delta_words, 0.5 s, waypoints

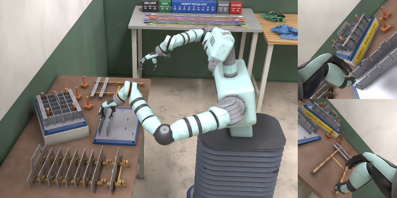R -2 937 1878, -14 99 1, -99 -14 7, 52, tips 13 7 105, 18 72 105, 3 72 105. L -203 986 1445, -11 99 1, 99 11 -2, 14, tips 13 -26 104, 18 -52 105, 3 -53 105. Base. Camera 1105, 0 52 85, 100 0 0

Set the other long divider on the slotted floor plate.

R right 0 tipaway 0 close 1t500500500i500500500m500500500 L left 11 near 186 tipright 1 open 1t500499500i500500500m500500500 B500500500
